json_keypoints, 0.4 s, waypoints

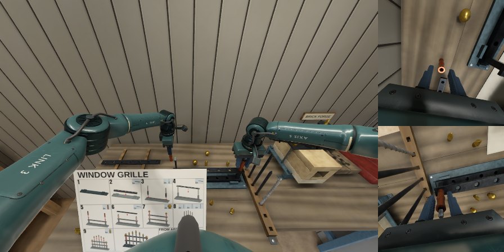R 461 -240 137, 0 0 -100, -2 100 0, 30. L 594 100 92, 0 0 -100, -100 0 0, 37. Base. Camera 116 0 615, 80 0 -60, 0 -100 0
{"right": {"points": [461.2, -239.9, 257.2, 461.8, -264.8, 137.2, 460.8, -214.9, 137.2]}, "left": {"points": [594.3, 100.0, 212.4, 565.7, 99.9, 92.4, 622.5, 100.0, 92.3]}, "base": [0.0, 0.0, 0.000]}

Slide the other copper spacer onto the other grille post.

{"right": {"points": [462.0, -240.2, 261.0, 461.6, -265.2, 141.0, 460.5, -215.0, 141.1]}, "left": {"points": [595.1, 99.7, 209.4, 565.7, 100.6, 89.6, 622.4, 100.3, 89.1]}, "base": [0.1, -0.3, 0.000]}
